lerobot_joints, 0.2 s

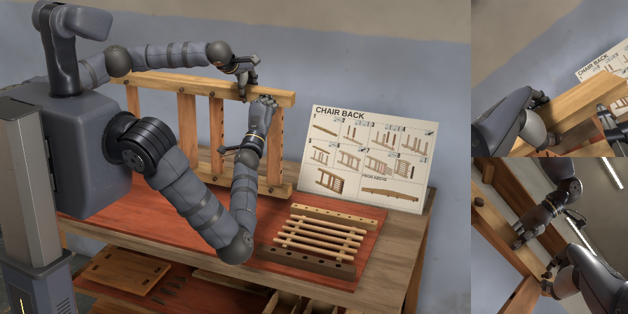R joints 18 30 -23 105 -106 -26 119, 636 -212 362, 100 2 2, -3 18 98, 10, tips 15 29 124, 15 64 126, 7 44 64, -10 42 57, -22 41 53. L joints 99 -5 -87 63 48 -82 80, 671 -112 370, 25 -3 -97, -96 -16 -24, 54, tips 15 -11 124, 21 -78 125, 4 -80 125, -12 -81 122, -27 -85 109. Torso joints 686. Base. Camera -824 -1064 1000, 75 50 -43, 55 -83 -1
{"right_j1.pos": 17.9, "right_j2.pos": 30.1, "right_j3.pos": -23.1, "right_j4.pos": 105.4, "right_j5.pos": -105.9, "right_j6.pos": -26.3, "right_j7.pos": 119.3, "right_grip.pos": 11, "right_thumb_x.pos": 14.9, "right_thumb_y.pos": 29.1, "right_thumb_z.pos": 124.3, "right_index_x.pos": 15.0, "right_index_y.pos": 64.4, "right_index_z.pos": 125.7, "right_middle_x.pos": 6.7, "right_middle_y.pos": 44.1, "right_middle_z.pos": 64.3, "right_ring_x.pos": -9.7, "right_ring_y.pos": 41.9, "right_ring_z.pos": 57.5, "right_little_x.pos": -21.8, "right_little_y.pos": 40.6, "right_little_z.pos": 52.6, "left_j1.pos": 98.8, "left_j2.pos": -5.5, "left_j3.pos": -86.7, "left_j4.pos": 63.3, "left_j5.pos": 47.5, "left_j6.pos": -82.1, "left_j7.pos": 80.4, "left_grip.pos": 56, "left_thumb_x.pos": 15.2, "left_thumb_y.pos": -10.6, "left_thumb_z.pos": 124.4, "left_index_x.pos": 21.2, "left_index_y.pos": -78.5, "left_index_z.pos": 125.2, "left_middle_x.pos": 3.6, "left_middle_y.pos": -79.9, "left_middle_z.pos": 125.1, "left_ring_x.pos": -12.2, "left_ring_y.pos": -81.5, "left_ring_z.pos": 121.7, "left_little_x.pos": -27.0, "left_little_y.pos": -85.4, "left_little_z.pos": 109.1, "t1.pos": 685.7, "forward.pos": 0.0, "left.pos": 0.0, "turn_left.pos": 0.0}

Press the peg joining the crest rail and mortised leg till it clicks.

{"right_j1.pos": 17.9, "right_j2.pos": 30.0, "right_j3.pos": -23.1, "right_j4.pos": 105.5, "right_j5.pos": -105.9, "right_j6.pos": -26.3, "right_j7.pos": 119.3, "right_grip.pos": 11, "right_thumb_x.pos": 15.0, "right_thumb_y.pos": 28.5, "right_thumb_z.pos": 124.3, "right_index_x.pos": 14.8, "right_index_y.pos": 64.9, "right_index_z.pos": 125.8, "right_middle_x.pos": 6.7, "right_middle_y.pos": 43.8, "right_middle_z.pos": 69.7, "right_ring_x.pos": -9.7, "right_ring_y.pos": 40.7, "right_ring_z.pos": 63.2, "right_little_x.pos": -20.7, "right_little_y.pos": 39.3, "right_little_z.pos": 57.5, "left_j1.pos": 98.8, "left_j2.pos": -5.4, "left_j3.pos": -86.8, "left_j4.pos": 63.4, "left_j5.pos": 47.3, "left_j6.pos": -82.2, "left_j7.pos": 80.8, "left_grip.pos": 40, "left_thumb_x.pos": 15.3, "left_thumb_y.pos": -41.8, "left_thumb_z.pos": 118.4, "left_index_x.pos": 21.1, "left_index_y.pos": -65.1, "left_index_z.pos": 123.1, "left_middle_x.pos": 3.8, "left_middle_y.pos": -71.1, "left_middle_z.pos": 123.1, "left_ring_x.pos": -11.5, "left_ring_y.pos": -74.9, "left_ring_z.pos": 120.9, "left_little_x.pos": -26.8, "left_little_y.pos": -82.9, "left_little_z.pos": 109.5, "t1.pos": 685.7, "forward.pos": 0.0, "left.pos": 0.0, "turn_left.pos": 0.0}
